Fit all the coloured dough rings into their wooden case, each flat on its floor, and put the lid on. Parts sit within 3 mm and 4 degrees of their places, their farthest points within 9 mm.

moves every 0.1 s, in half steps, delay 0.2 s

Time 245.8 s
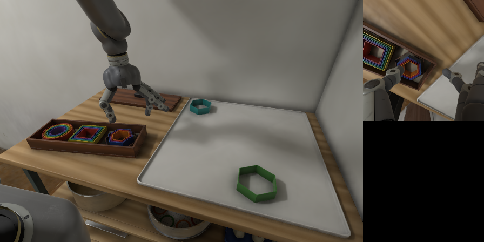C532 R456589403503600501596496529098t500439676i530624657m500559678r470621660e444456328

R587500564506520499500
R586500566507520501500r500504496
R585500564507520501500
R587502564506520499500
R585504564506522499500r500503497
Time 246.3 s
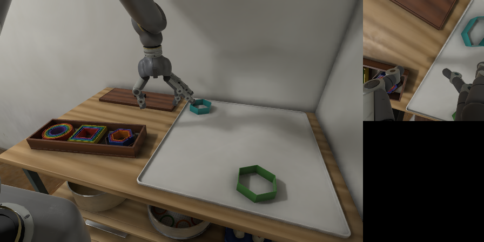C532 R480588421502600504600497510098t500438676i530624657m500559678r470622660e454466338

R585506564506522499500
R587510564506520499500
R587512564508520498500
R580520560508518498500r500503497
R570530554506512499500
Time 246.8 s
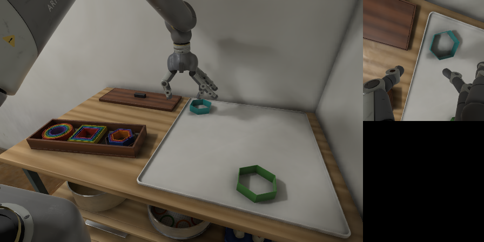C532 R504589439504600508599497489098t500438676i530624657m500559678r470621660e464482350

R550536540504506498500
R526532520502504499500r500503497
R506520508
R501508502
Rr500503497
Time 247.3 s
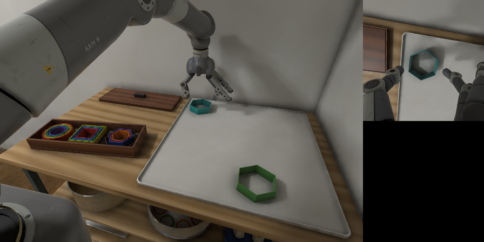C532 R520597451505599510598498479098t500438676i530624657m500559678r470620661e473503358

hold
Rr500503497
R499504498t500502500m500497500r500506494
R499512498t500505500i500494505m500493500r500504497
R500520500t500502500i500499500m500497500r500507494
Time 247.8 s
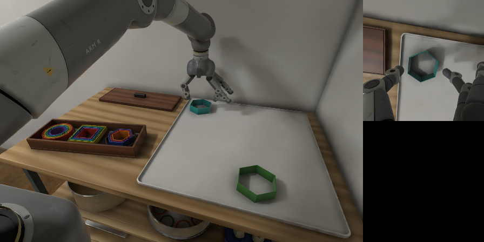C532 R520598451505599511598497479098t500438676i530624657m500559678r470617663e473503358

R500526500t500499500i500501499m500501500r500507494
R500526500t500498500
R500520500
R500512500
R500506500
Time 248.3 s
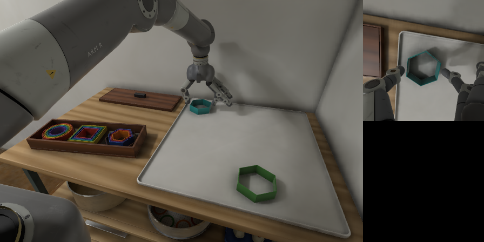C532 R520604451505599511598497479094t500440676i530624657m500557678r470624658e473506359

hold
Rt500505500m500496500
Rt500506500m500495500
hold
Rt500503500m500495500
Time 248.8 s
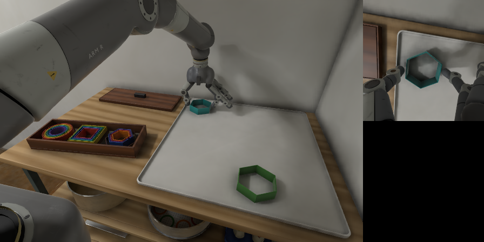C532 R520605451505599511598497479093t500441676i530625657m500557678r470625657e473507359

Rt500497500m500495500
Rt500499500i500499501m500496500r500499500
R500498500t500502500i500493506m500494500r500496504
R500486500t500504500m500496500r500493506
R499472498t500506500i500492506m500494500r500492506
R495450496t500506500i500492506r500492506
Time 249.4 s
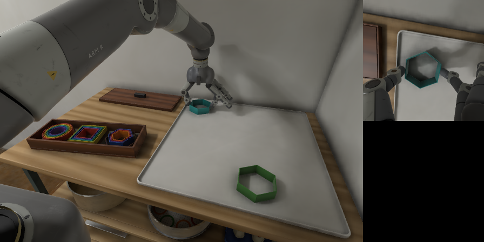C532 R520605451505599511598497479086t500442676i530623658m500552678r470623658e473506359

R486434491500498500500i500492506r500492506
R463440472500492500500i500492505r500492505
R441454451500484500500i500492505m500493499r500492505
R426468439500480500500i500493504r500494504e470400450
R419478434498478501500i500494503r500494503e471410448
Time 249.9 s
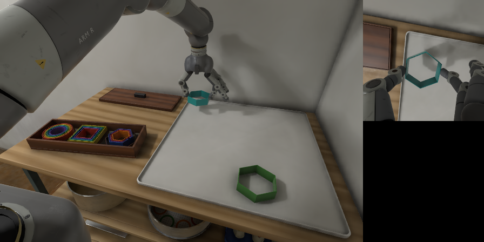C532 R516592448505599512598497481085t500444676i530611667m500552678r470612667e470495355

R416488433497476499500e469422448
R413492432498474501500e467432449
R413496430498474501500e469440448
R417496430498476501500
R418498432498476501500
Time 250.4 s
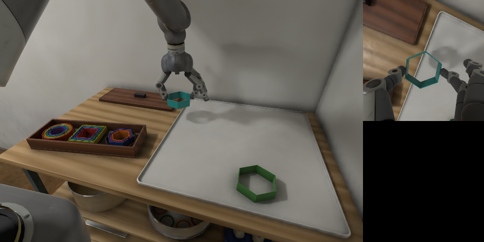C532 R494587430503599513600497503085t500444676i530603672m500551678r470602672e461470341

R416498433498476501500
R413500432496476502500
R415502431496474502500
R418504432498474501500
R416506433498476501500
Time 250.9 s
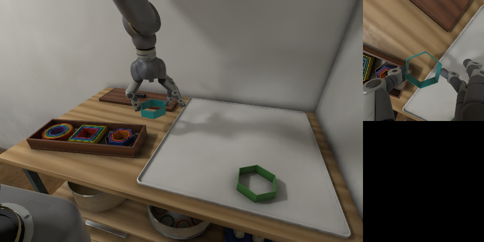C532 R470586411500599513596497527085t500444676i530602672m500551678r470602672e453457327

R421512437498482501500
R431520443498486501500
R451524462
R477526481
R493518495
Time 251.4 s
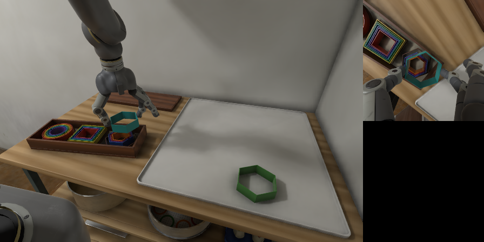C532 R448589393497599512589497545085t500444676i530602672m500551678r470602672e445450316

R500506500
hold
hold
R503506501
R503512501
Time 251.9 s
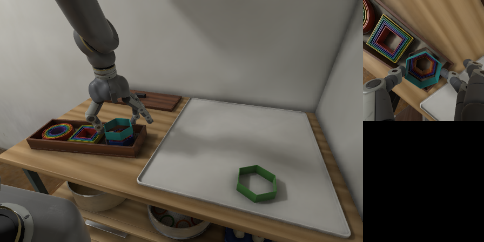C532 R445593391497599512589497546085t500444676i530602672m500551678r470602672e445450317

R503514501
R502514499
R500516500
R500520500501500502500
R500524500
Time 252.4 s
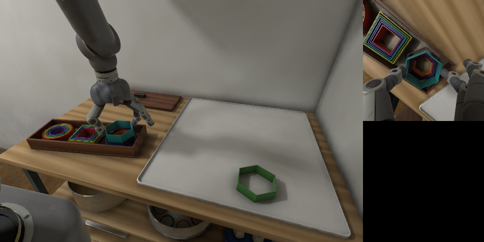C532 R446596391497599512589497546085t500444676i530602672m500551678r470602672e445451320

R502526499
R500526500
R499522498
hold
R500502500
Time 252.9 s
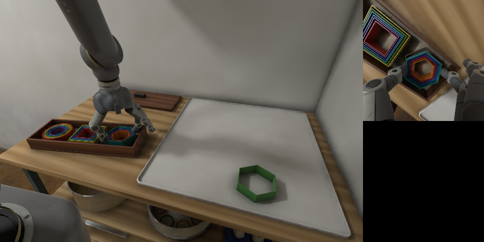C532 R445603391496599512589498546085t500444676i530602672m500551678r470602672e447455325

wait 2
Rt500504500m500495500
Rt500501500m500498500
Rt500499500m500501500
Rt500498500m500502500
Rt500496500m500503500
Rm500503500
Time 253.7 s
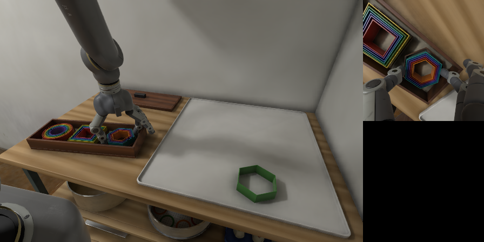C532 R445604391496599512589498546088t500442676i530602672m500553678r470602672e447455325

Ri500501499m500503500r500501499
Rt500499500i500511494m500503500r500511493
R500498500t500501500i500513492r500514492
R500488500t500501500i500517489r500513492
R502474499t500497500i500512492m500504500r500511493
R509456495t500494500i500509493m500506500r500509493
R520442490i500505496m500506500
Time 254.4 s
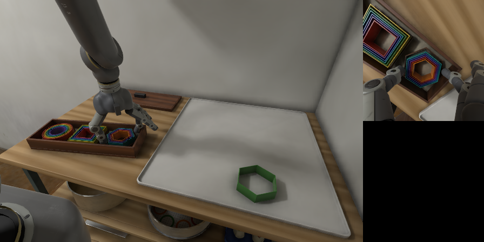C532 R445602391496599512589498546094t500440676i530617663m500557678r470616664e447454325

R547448478499496498500
R575462466497494499500i500502498r500501499
R590476461497494499500r500501499
R593486459496494497500
R590492456495494498500
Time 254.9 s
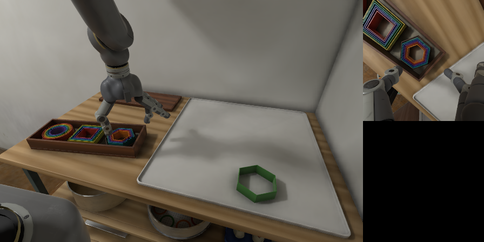C532 R458590385497599511587497549105t500435676i530624657m500563678r470624658e448449313

R593494457495494498500
R593496457496494497500
R593498457496494497500
R593500457496494497500
R593500459496492497500
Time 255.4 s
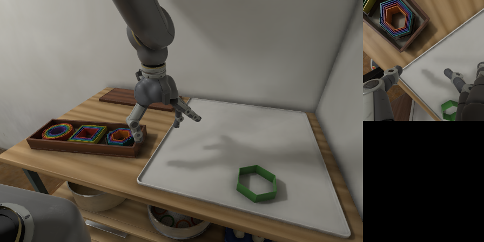C532 R483588373498600508584498554105t500435676i530625657m500563678r470623658e455447307

R593502457496492497500
R593502457495494496500
R593502457497494495500e538510492
R591504458498494496500
R593506457496494497500
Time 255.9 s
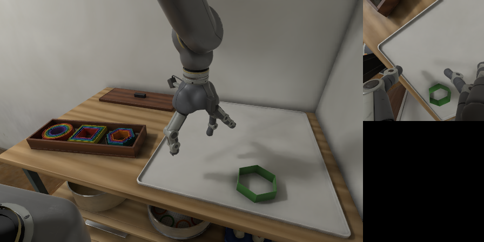C532 R509588361499600505580498560105t500435676i530625657m500563678r470623658e464449305

R593508457496494497500
R591510458498492496500
R589514459498494496500
R580524463498496496500
R564532472
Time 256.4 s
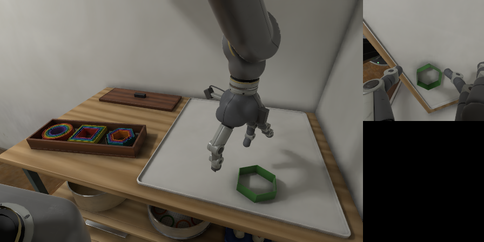C532 R535590349501600503576497565105t500435676i530625657m500563678r470623658e476453303

R537530481
R514524493499500498500
R502514499
hold
hold
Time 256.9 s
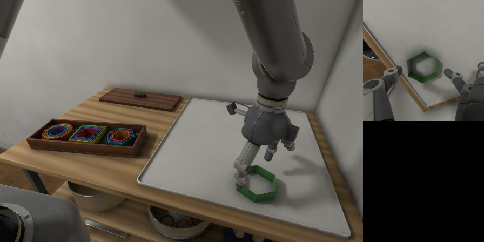C532 R547598344502600502575498567105t500435676i530625657m500563678r470623658e486459304

hold
R500508500t500501500m500499500
R500516500
R500524500500498500500
R500526500
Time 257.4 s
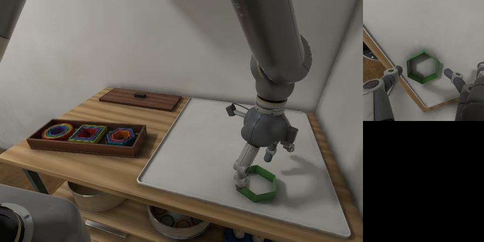C532 R547599344502600502575497566105t500435676i530625657m500563678r470623658e486460305

R500524500
R500518500
hold
hold
hold
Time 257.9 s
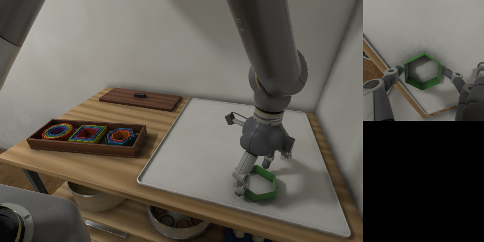C532 R547605344502600502574497567104t500435676i530625657m500563678r470623658e490463307

R500500500t500508500m500492500
Rt500501500i500499501m500497500r500501499
Rt500504500i500494505m500493500r500498502
Rt500504500i500501500m500495500r500502498
Rt500507500i500501499r500502498
Rt500498500m500499500
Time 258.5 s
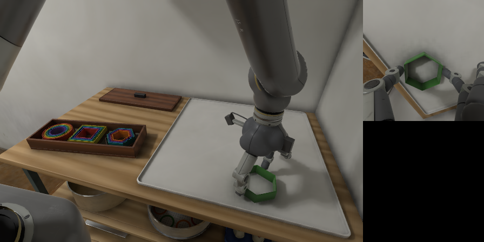C532 R547605344502600502574497567096t500438676i530624658m500558678r470622659e490462307

Rt500501500i500499501m500494500r500501499
Ri500493506m500492500r500497502
R500494500t500504500m500491500r500495504
R500482500t500505500i500492506r500494505
R497464499t500506500i500492506r500497502
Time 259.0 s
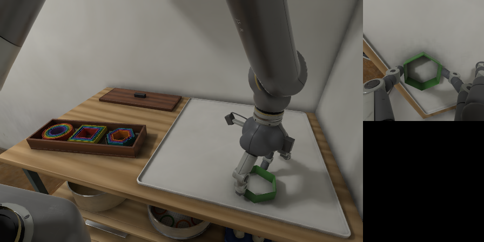C532 R547605344502600502574497567093t500439676i530621660m500555678r470619662e489462307

R492446502i500492506r500499501
R473440514500502500500i500492505
R443446529500504500500i500492505r500497502
R421460538500508500500r500499501
R410474544498510501500i500495503
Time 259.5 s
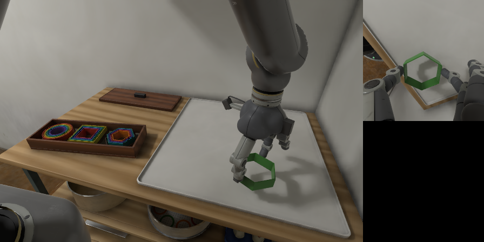C532 R542593346503600502575497566092t500439676i530609669m500554678r470614666e483457304

R407484546499510503500r500499500
R407490546501510502500r500499500
R407494546500510500500
R407494546500510500500r500496502
R407496546499510503500r500494504
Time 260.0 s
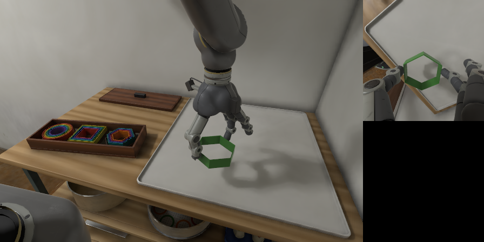C532 R518587358503600502581497559092t500439676i530603672m500554678r470610668e467450305

R406498544499510503500
R407498546501508502500r500495503
R407498546500508500500
R407500546500510500500e477500512
R405502547501510502500
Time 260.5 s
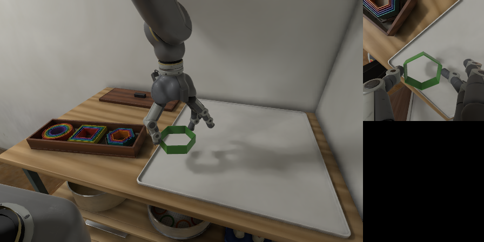C532 R492586371503600501586497551092t500439676i530603672m500554678r470604672e457448307

R407502546501510502500
R407502546501510502500
R405504547501510502500
R407506546500510500500
R411512541500508500500
